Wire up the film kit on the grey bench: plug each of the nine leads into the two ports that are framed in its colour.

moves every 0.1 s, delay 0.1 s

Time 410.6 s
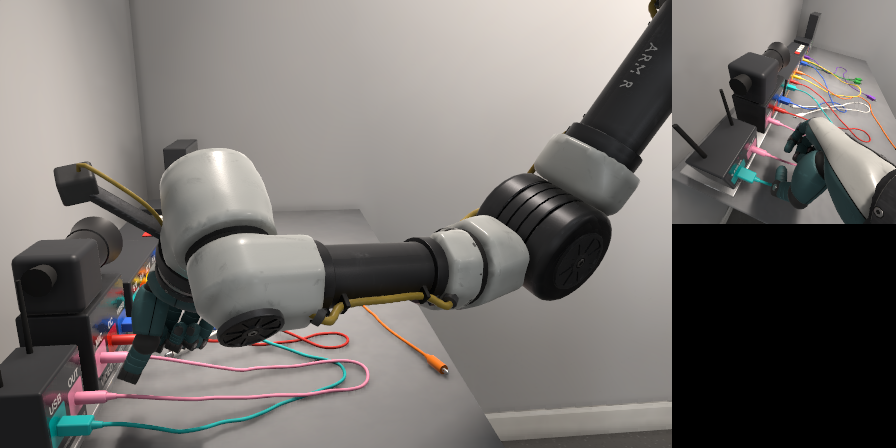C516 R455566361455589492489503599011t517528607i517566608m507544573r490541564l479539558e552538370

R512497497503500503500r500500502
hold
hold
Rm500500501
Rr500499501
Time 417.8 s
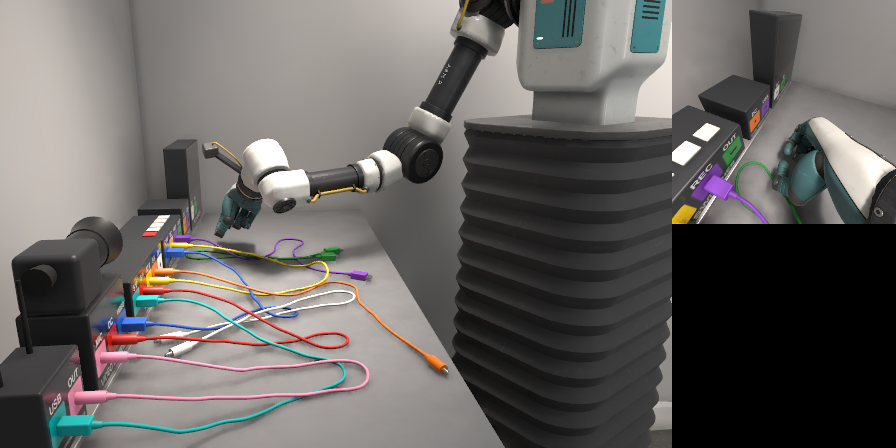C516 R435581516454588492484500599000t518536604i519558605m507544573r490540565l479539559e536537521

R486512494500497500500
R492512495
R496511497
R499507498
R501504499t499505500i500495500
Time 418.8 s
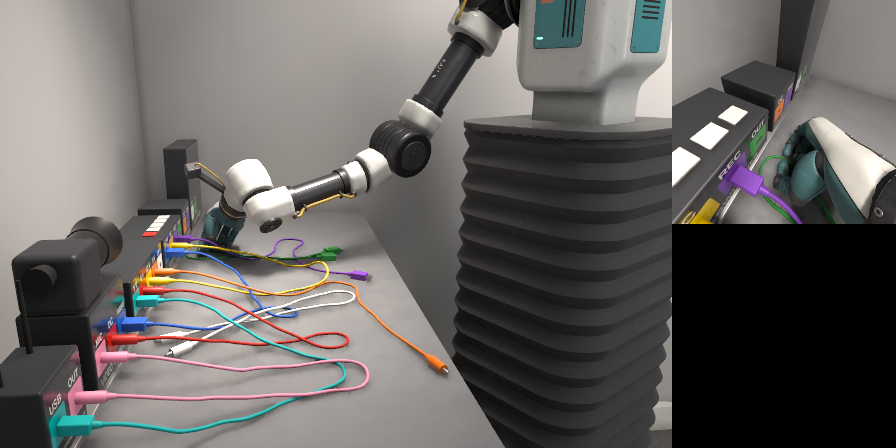C516 R429589513454588491480500598000t518536606i519556608m507544574r490540566l479539560e532535517

Rt499502500i500495500
Rt499503500i500496499
Ri500496499
R501497500t500504500i501496499
R501494501t500504500
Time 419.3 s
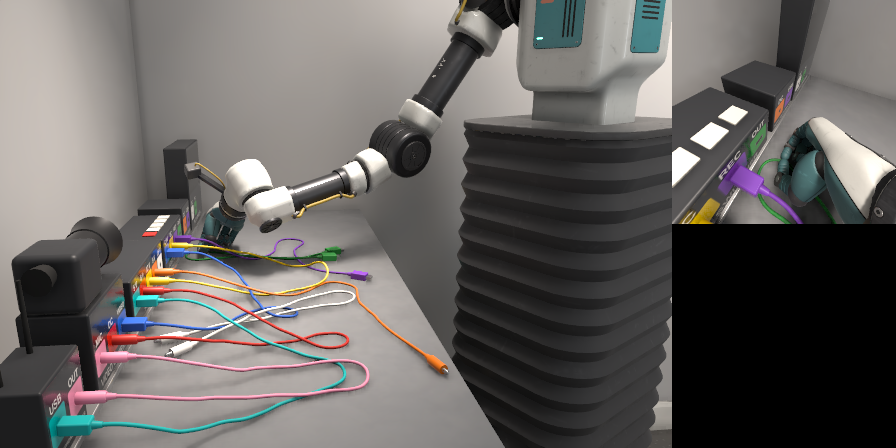C516 R429589513454588491480500598000t518538606i519552608m507544574r490540566l479539560e532535517

R502490503t500505500
R503486506t500507496i501493495
R503482510t503520485i504481484m500500497r500500498l500500498
R504480514t505530473i507473472r500500497
R504479515t506532470i508471469m500500497l501500497
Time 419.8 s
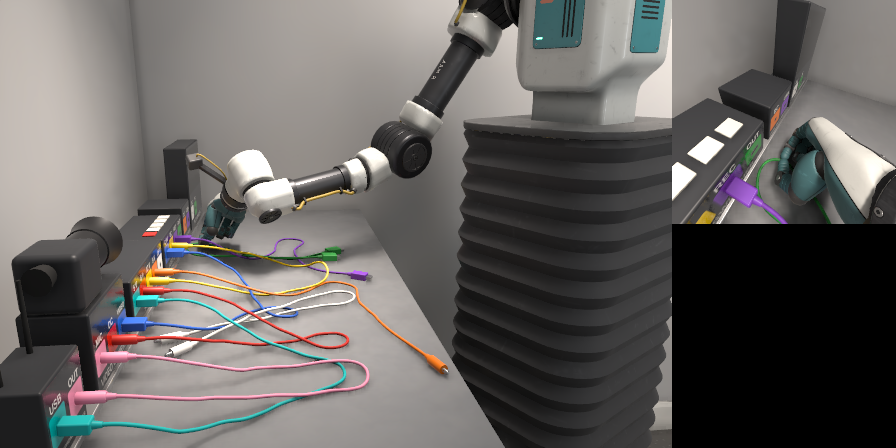C516 R429583516454588491480500598000t517539607i519551609m507544573r490540565l479539559e533536522

R504482514m500500497r500500497
R502488508m500500497r500500497l501501498
Ri509470468m500500497l501500498
R501498500t507531469m500500497r500500497l500500498
Rm500500497l500500498
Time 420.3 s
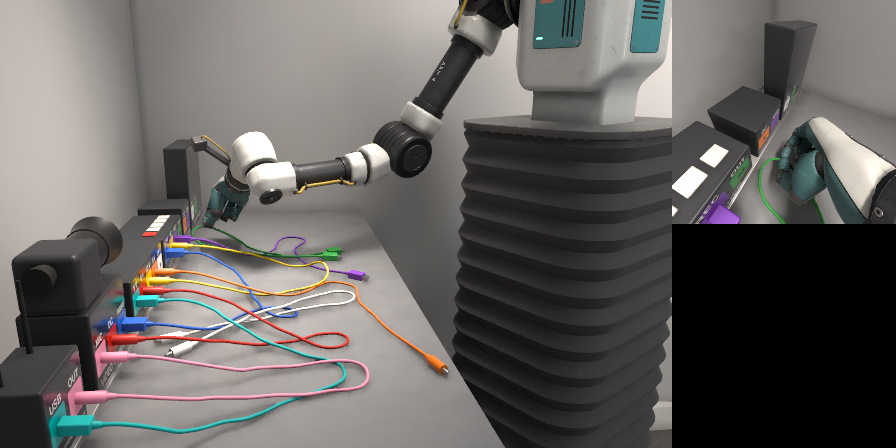C516 R430577521454588491480500598000t517542607i519553609m507544568r490540561l479540555e534536527

Rm500500497r500501497l500500498
Rm500500497l500501498
Rr500501498l500501498
R501498500m500501498
Rr499501499l500501499
Rl500501499
Rr499501499
Rr500501499
R501496501
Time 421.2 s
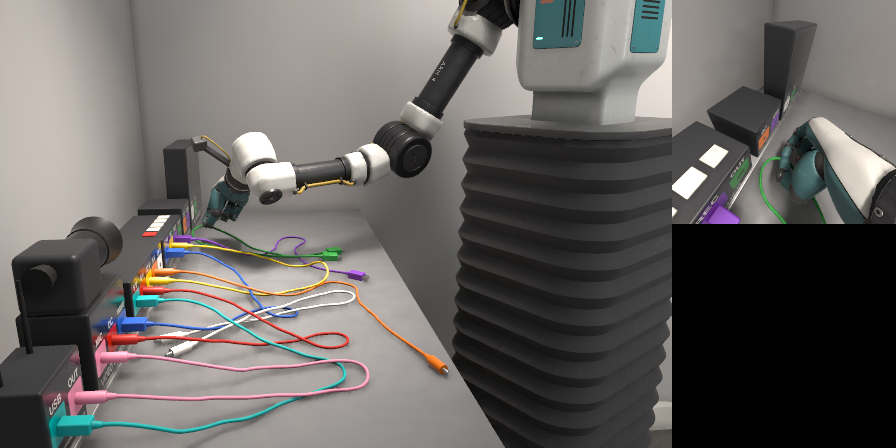C516 R430578521454588491480500598000t517543607i519554609m507545563r490542556l478542551e534536527

R501492502500499500500
R501485505500498500500r500501500
R501478508500496500500
R501473509500496500500
R501470510500496500500
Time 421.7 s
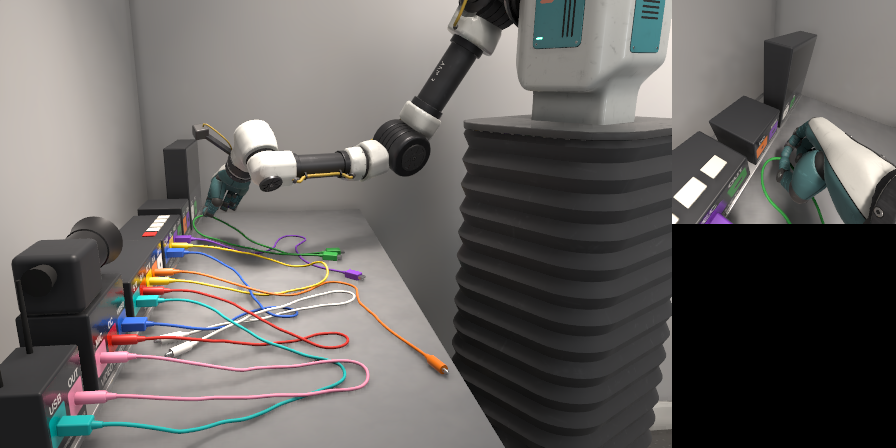C516 R430569524455588489476500597000t517543607i519554609m507545563r490543556l478542551e534536533

R501469509500496500500
R501468509
R501468508
R501469507
R501468506
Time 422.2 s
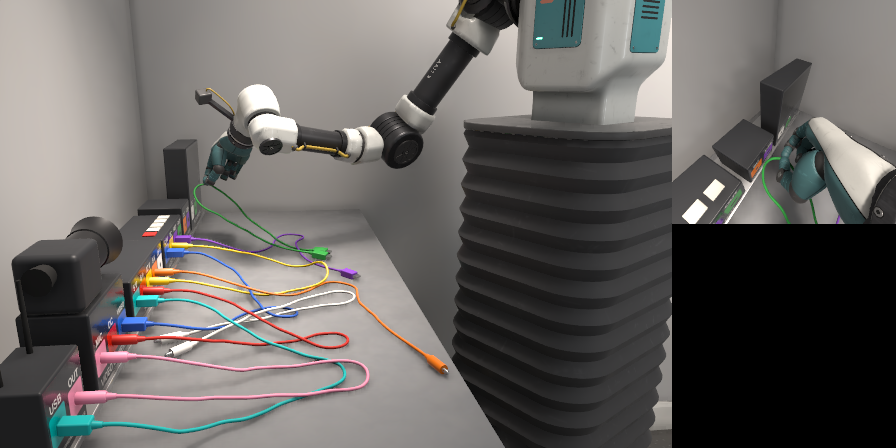C516 R430553529455588487472500596000t517543607i519554609m507545563r490543556l478542551e531532542

R501467507
R501468507500499500500
R500468505500498500500
R500468504500496500500
R501468504500495500500
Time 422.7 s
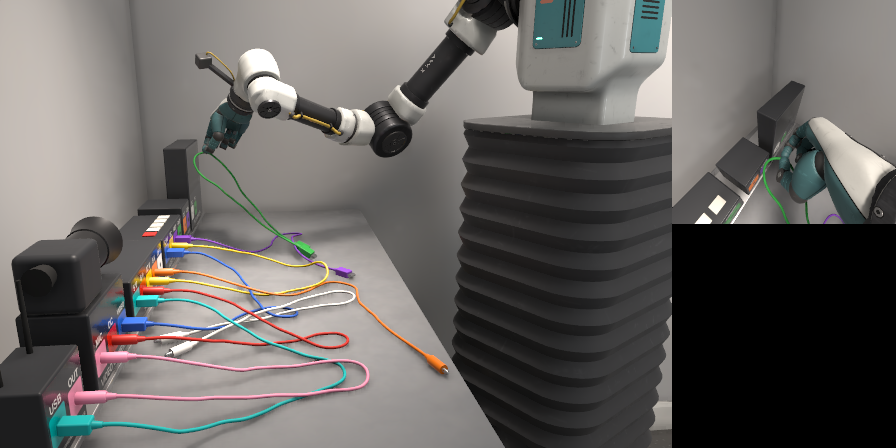C516 R430537532455588485469500595000t517543607i519554609m507545563r490543556l478542551e526526549

R501468503500494500500
R501467502500494500500
R501467502500494500500
R501469502500494500500
R501474502500495500500
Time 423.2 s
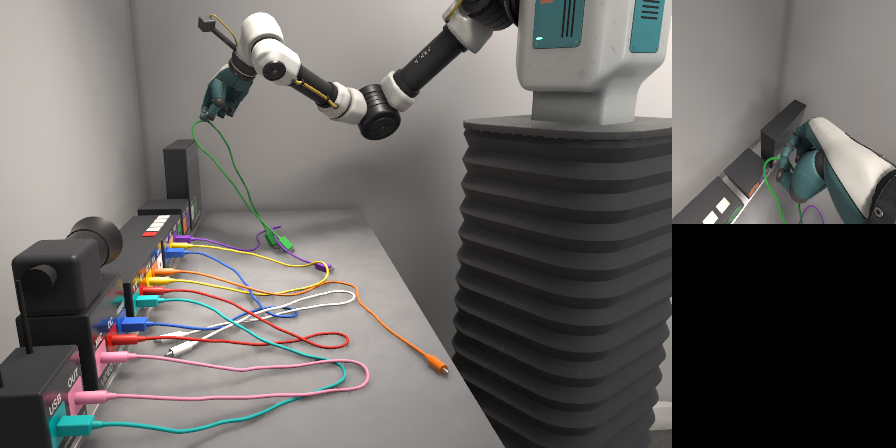C516 R430521534457588481459500591000t517543607i519554609m507545563r490543556l478542551e521517558

R501481501500496500500
R501488500
hold
hold
hold
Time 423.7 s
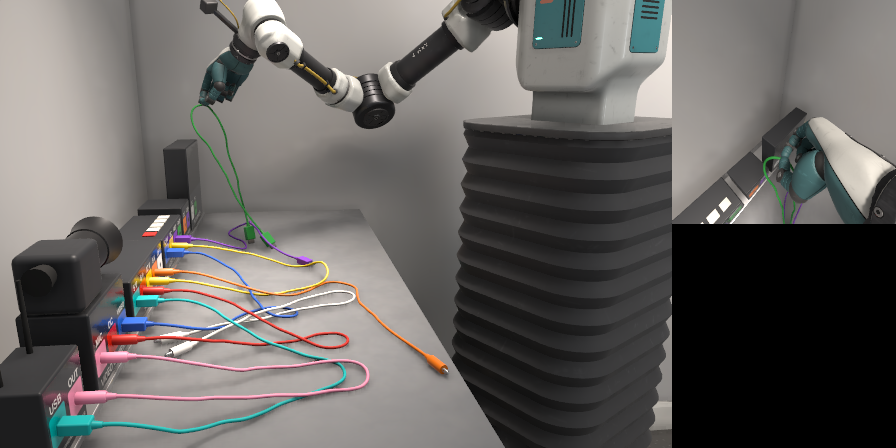C516 R430516535458588479456500590000t517543607i519554609m507545563r490543556l478542551e520514561

hold
hold
R500498499
hold
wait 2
R501497500502495498500
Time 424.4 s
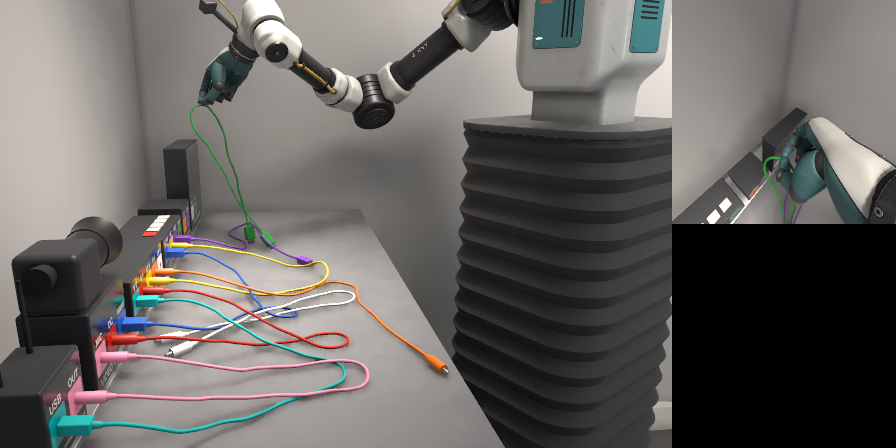C516 R430516534458588479456500590000t517543607i519554609m507545563r490543556l478542551e520514561

R501495500504489494500
R500492500508481489500
R499489500511475486500
R499488500513472485500i509468468
R499489500515472486500
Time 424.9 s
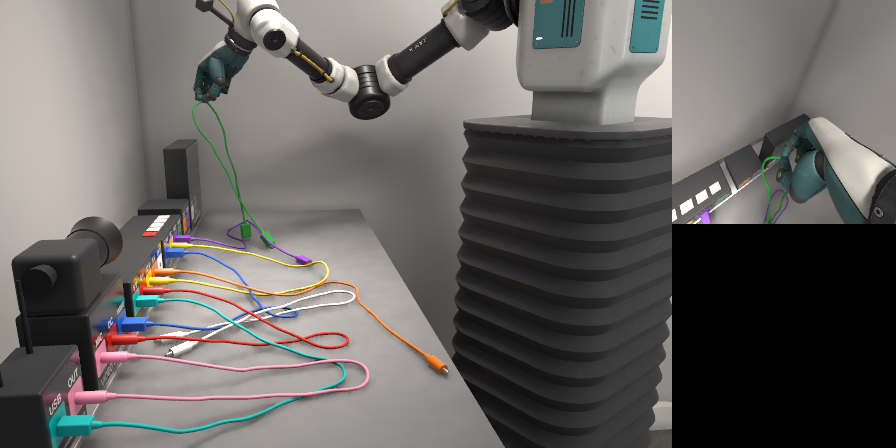C516 R430513535481596482430499572000t517543607i519554609m507545563r490543556l478542551e516506564

R499490500517472489500
R499490500518472491500
R499489500519472492500
R499489500518474494500
R500487501516478497500
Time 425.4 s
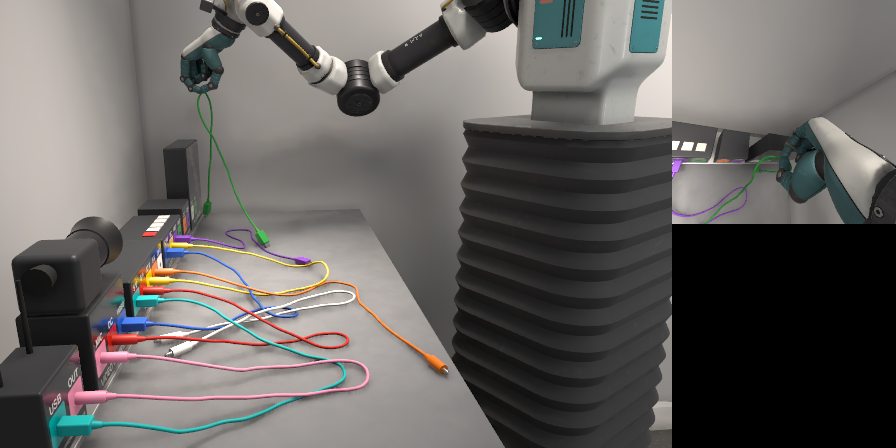C516 R430508537502599510404499528000t517543607i519554609m507545563r490543556l478542551e511506555

R500484502513483498500
R500480503507490499500
R500480503503496500500
R500484503
R500489501
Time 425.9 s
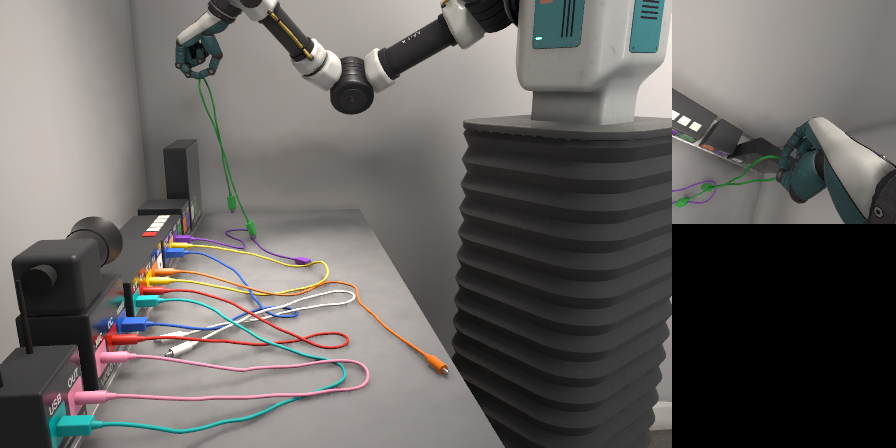C516 R429500539501597526400499506000t517543607i519554609m507545563r490543556l478542551e508504552

R501493500500500500500
hold
hold
hold
hold
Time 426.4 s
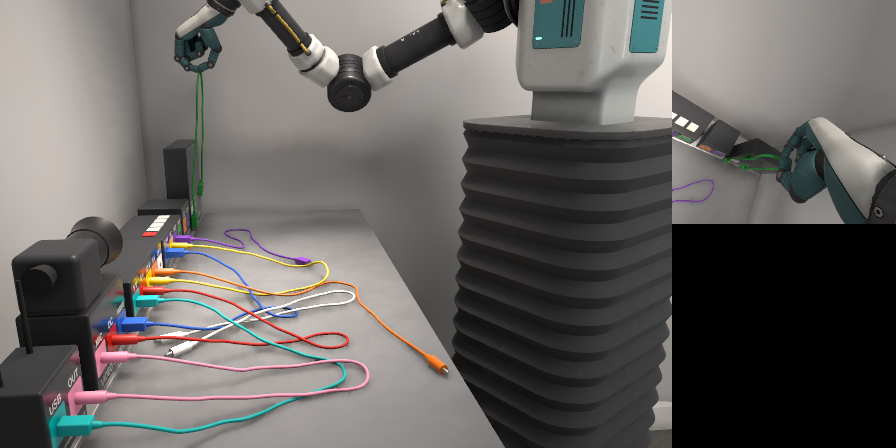C516 R429499539501597526400499506000t517543607i519554609m507545563r490543556l478542551e507503552

hold
hold
hold
R502497500
hold
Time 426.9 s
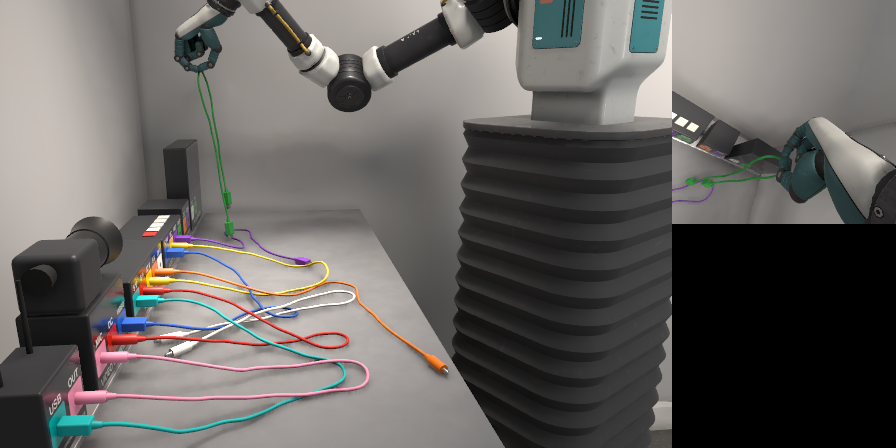C516 R429499539501597526400499506000t517543607i519554609m507545563r490543556l478542551e507503552

hold
hold
hold
hold
hold
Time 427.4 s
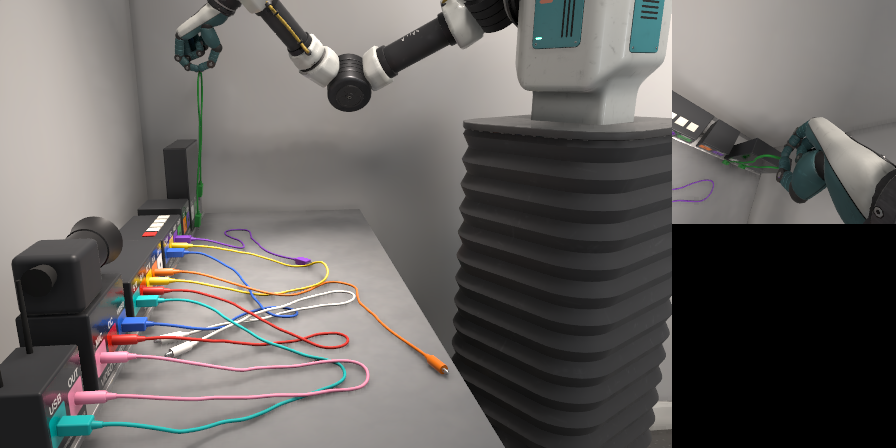C516 R429498539501597526400499506000t517543607i519554609m507545563r490543556l478542551e507503552

hold
hold
hold
hold
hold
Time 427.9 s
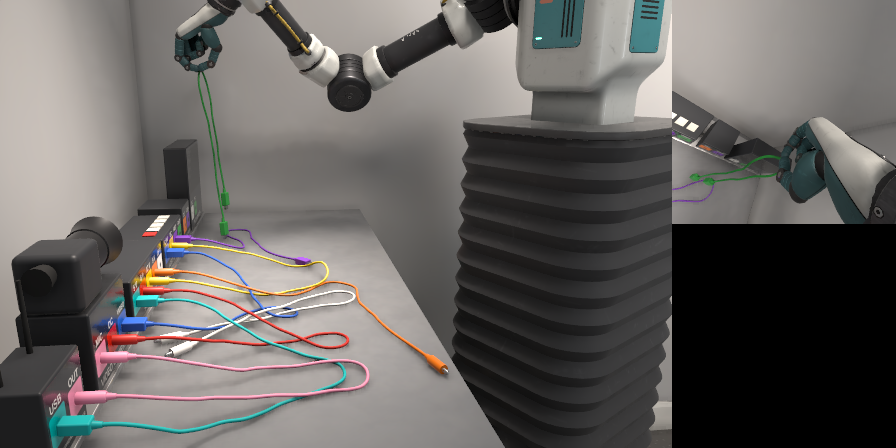C516 R429498539501597526400499506000t517543607i519554609m507545563r490543556l478542551e507503552

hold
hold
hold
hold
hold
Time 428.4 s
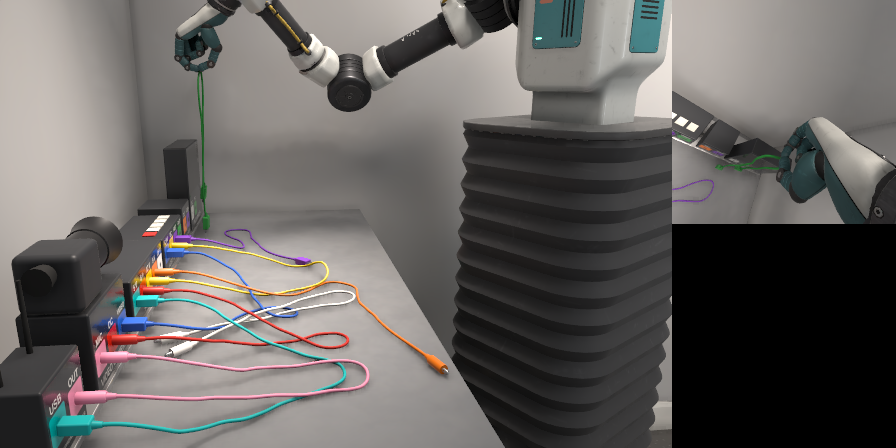C516 R429498539501597526400499506000t517543607i519554609m507545563r490543556l478542551e507503552

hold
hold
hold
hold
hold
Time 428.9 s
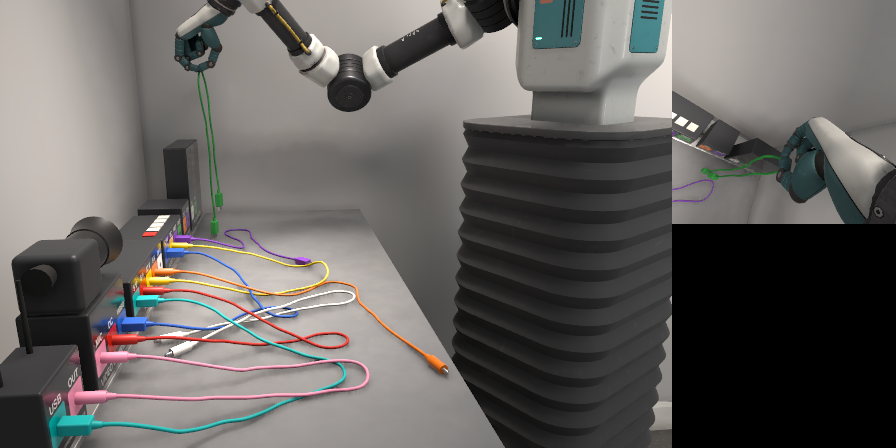C516 R429498539501597526400499506000t517543607i519554609m507545563r490543556l478542551e507503552

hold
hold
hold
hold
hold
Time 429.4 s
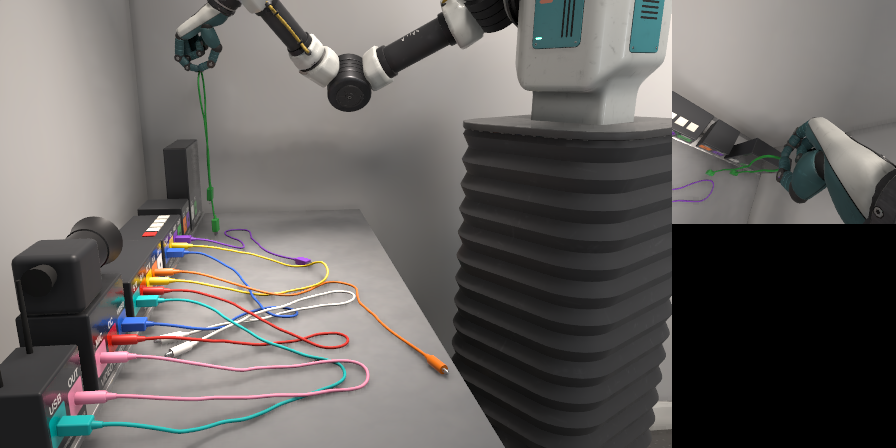C516 R429498539501597526400499506000t517543607i519554609m507545563r490543556l478542551e507503552

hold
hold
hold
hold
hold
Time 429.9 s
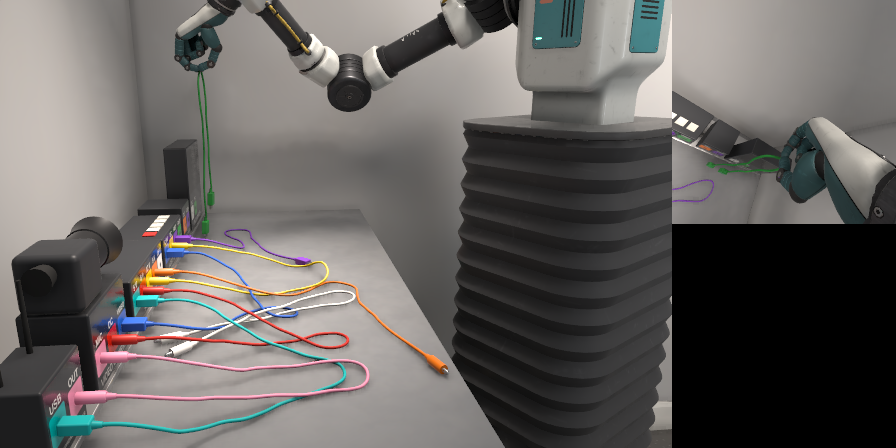C516 R429498539501597526400499506000t517543607i519554609m507545563r490543556l478542551e507503552

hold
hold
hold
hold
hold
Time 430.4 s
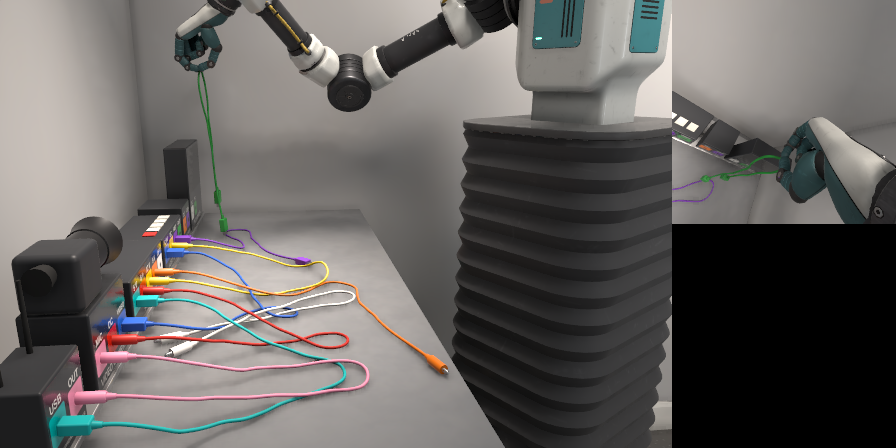C516 R429498539501597526400499506000t517543607i519554609m507545563r490543556l478542551e507503552

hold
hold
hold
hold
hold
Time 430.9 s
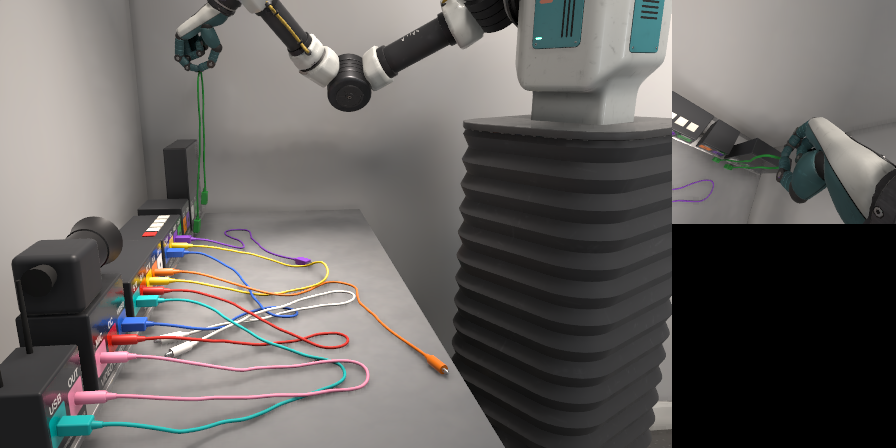C516 R429498539501597526400499506000t517543607i519554609m507545563r490543556l478542551e507503552

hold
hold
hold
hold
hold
